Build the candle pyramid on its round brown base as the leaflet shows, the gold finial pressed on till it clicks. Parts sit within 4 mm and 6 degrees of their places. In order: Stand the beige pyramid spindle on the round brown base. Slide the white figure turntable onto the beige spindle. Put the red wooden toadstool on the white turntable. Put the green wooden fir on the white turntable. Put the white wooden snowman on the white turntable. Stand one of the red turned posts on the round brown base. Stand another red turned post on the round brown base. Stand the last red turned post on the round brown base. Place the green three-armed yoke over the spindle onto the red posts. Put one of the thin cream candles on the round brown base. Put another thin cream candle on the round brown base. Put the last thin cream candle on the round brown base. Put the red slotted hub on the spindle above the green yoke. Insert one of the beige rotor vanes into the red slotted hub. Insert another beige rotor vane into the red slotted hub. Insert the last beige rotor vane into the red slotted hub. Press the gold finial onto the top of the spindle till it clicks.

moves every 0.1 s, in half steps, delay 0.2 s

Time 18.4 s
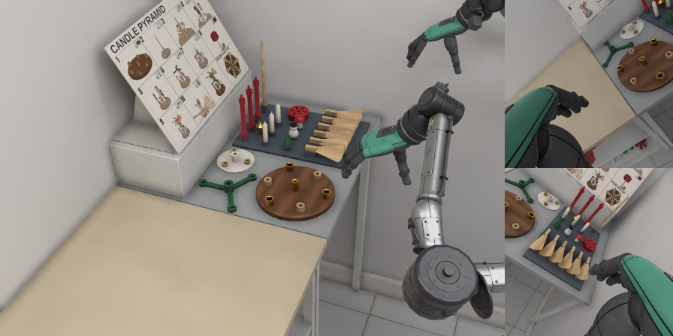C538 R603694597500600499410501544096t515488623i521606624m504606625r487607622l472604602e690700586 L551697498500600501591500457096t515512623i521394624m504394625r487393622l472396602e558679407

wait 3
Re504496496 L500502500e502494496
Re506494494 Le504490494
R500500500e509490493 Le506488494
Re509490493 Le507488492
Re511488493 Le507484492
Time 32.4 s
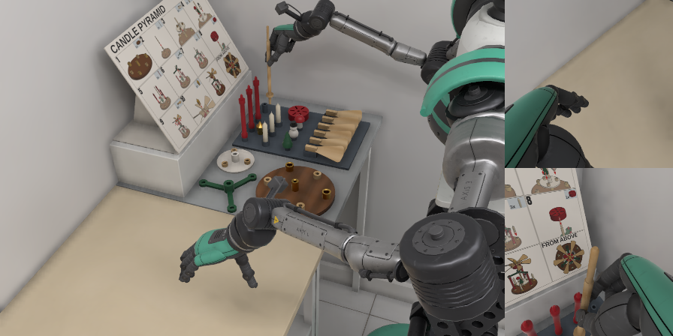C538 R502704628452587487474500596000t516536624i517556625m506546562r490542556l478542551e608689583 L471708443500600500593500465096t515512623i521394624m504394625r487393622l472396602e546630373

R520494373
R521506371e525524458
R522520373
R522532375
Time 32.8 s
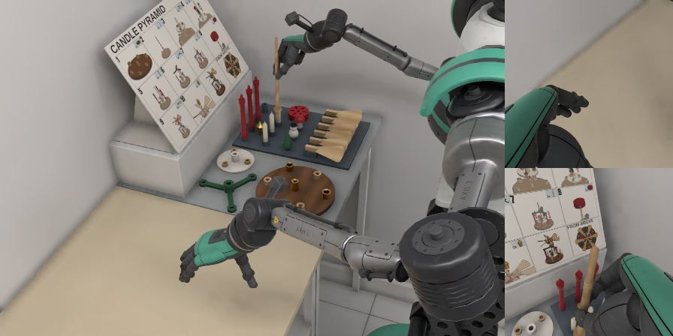C538 R506701601453587487474500596000t516536624i517556625m506546562r490542556l478542551e613695574 L471708443500600500593500465096t515512623i521394624m504394625r487393622l472396602e546630373

R520540379 L500498500
R520546381e529514450
R517542397
R513536419
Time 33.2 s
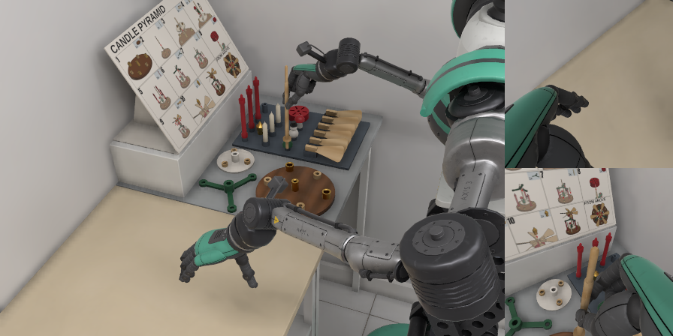C538 R511711572453587487473500596000t516536624i517556625m506546562r490542556l478542551e620699562 L471708443500600500593500465096t515512623i521394624m504394625r487393622l472396602e546631372

R509534449
R506532476
R500522494498498500500
hold
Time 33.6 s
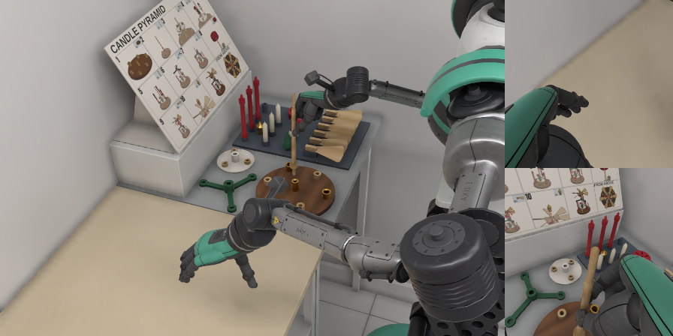C538 R513717562453587487473499596000t516536624i517556625m506546562r490542556l478542551e624700556 L471708442500600500594500465096t515512623i521394624m504394625r487393622l472396602e546630372

hold
hold
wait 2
R502502502
R504506502
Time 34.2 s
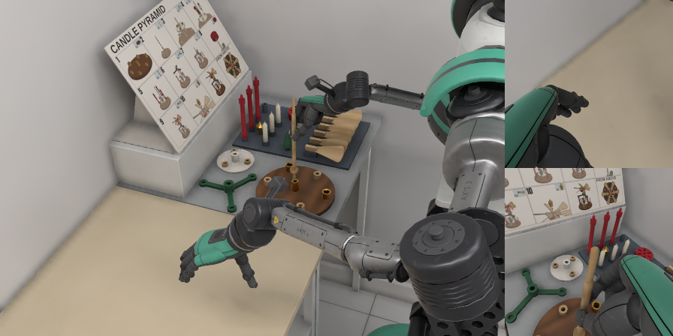C538 R513718562453587486472500596000t516536624i517556625m506546562r490542556l478542551e625700556 L471708443500600500593500465096t515512623i521394624m504394625r487393622l472396602e546630372

R504508502
R502510500
R502512500
R500512498502500498500
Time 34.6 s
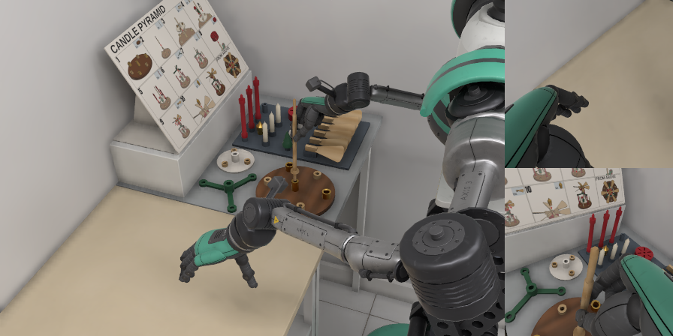C538 R514720563453587486472500596000t516536624i517556625m506546562r490542556l478542551e626700556 L471708443500600500593500465096t515512623i521394624m504394625r487393622l472396602e546630372

R500510498
R500510498
R500510500
R500510500
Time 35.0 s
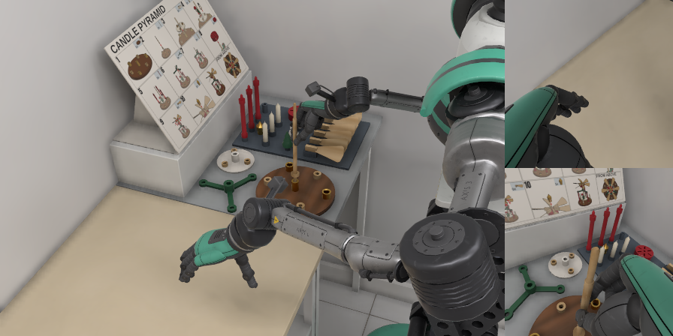C538 R514722562454588487472500596000t516536624i517556625m506546562r490542556l478542551e626700556 L471708443500600500593500465096t515512623i521394624m504394625r487393622l472396602e546630372

R500512500
R500512500
R500510498502500500500e500500506
R500510498e500500506
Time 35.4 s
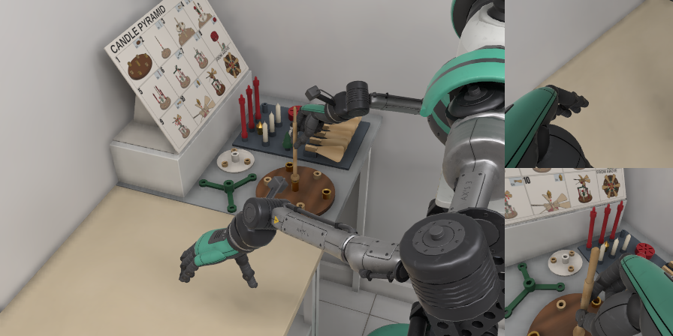C538 R514725562454588487472499596000t516536624i517556625m506546562r490542556l478542551e627700556 L471708443500600500593500465096t515512623i521394624m504394625r487393622l472396602e546630372

R500510500
R500508500
hold
hold
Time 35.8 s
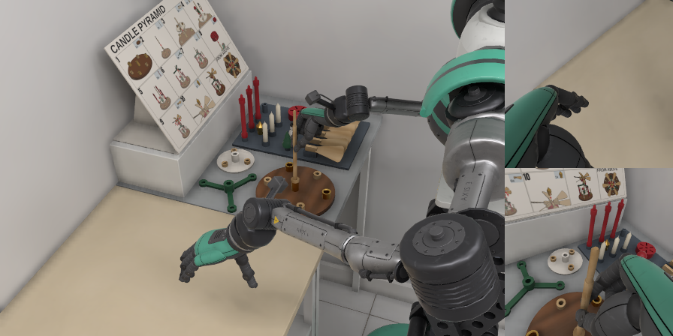C538 R514727562454588488472499596000t516536624i517556625m506546562r490542556l478542551e627700556 L471708443500600500594500465096t515512623i521394624m504394625r487393622l472396602e546631372

R500500500t501508498i501493498r500501500
Rt500503499i500498499
Rt500499500i500501500r500499500
R500500500t500498500i500501500r500499500
R500498500t500498500i500502500
Rt500498500i500502500
Rt500495500i499506500m500500502r500500501l500499501
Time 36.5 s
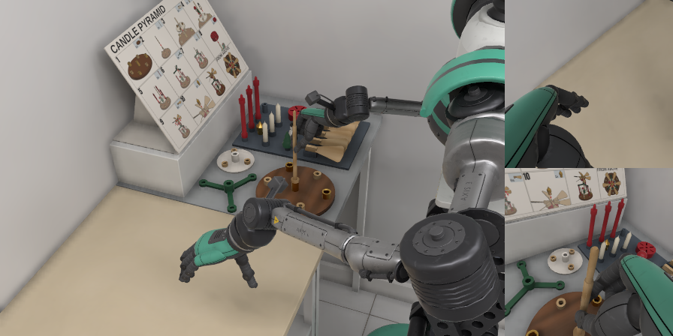C538 R514727562454588488472499596003t516534624i517558625m506546562r490542556l478542551e627700556 L471708443500600500593500465096t515512623i521394624m504394625r487393622l472396602e546631372

R500496500t500492500i499510500m500497504r500499504l501497503
R508490503t500492500m500499504l500499504
R520480505m500500505r500499507l500499503
R532468508i499502500m500500504l501499505
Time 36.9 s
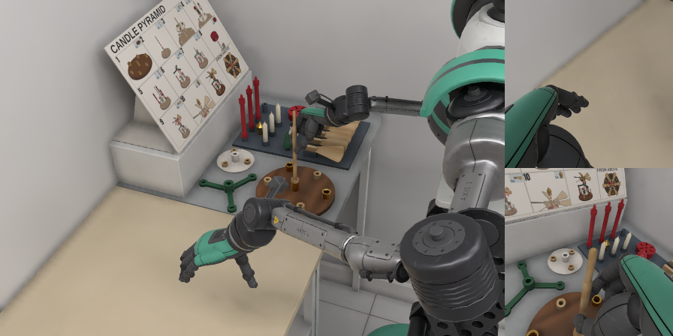C538 R514726562454588488472499596014t516527624i516567625m506544566r490541559l478540553e627700556 L471708443500600500593500465096t515512623i521394624m504394625r487393622l472396602e546631372

R533462510t499497500i499503500r500500504
R521472513t500496500i500504500m500500502r500500502l501500504
R505486518500498500500m500500502r500500502l500500502
R486508535500494500500i500502500m500500502
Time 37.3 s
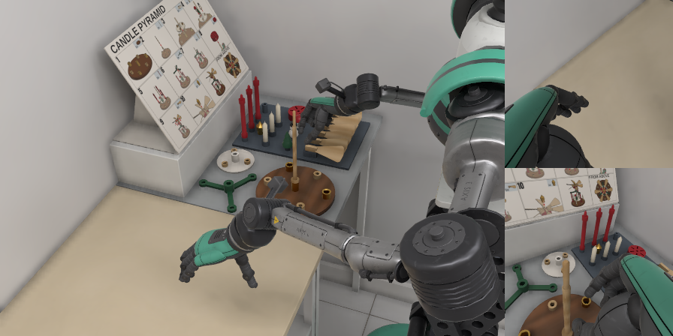C538 R520719565454588488472499596020t515523624i515571625m506544570r490540565l479539558e632699558 L471708443500600500593500465096t515512623i521394624m504394625r487393622l472396602e546631372

R470530554500490500500m500500502
R457546573500486500500m500500503e481488551
R448554585500484500500e470486558
R438558586498484500500e456486551
